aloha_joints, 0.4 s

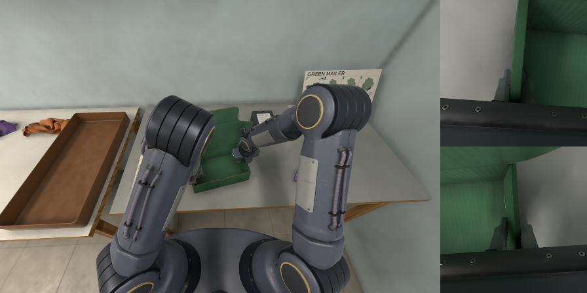R joints -22 45 -13 108 -30 20 23, 492 -103 45, 25 6 -97, 28 -96 1, 18. L joints -51 56 -42 127 -1 -5 40, 419 132 22, 39 11 -92, 27 -96 0, 9. Torso joints 535. Base. Head 0 52. Camera 47 -1 722, 61 0 -79, 0 -100 0
[-0.891, 0.971, -0.727, 2.220, -0.024, -0.091, 0.703, 0.09, -0.389, 0.789, -0.234, 1.877, -0.525, 0.343, 0.394, 0.16, 0.535, 0.000, 0.000, 0.000, 0.001, 0.909]

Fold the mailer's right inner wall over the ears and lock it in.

[-0.911, 1.010, -0.738, 2.222, 0.000, -0.126, 0.721, 0.07, -0.515, 0.830, -0.436, 2.016, -0.571, -0.018, 0.487, 0.07, 0.534, 0.000, 0.000, 0.000, 0.001, 0.907]
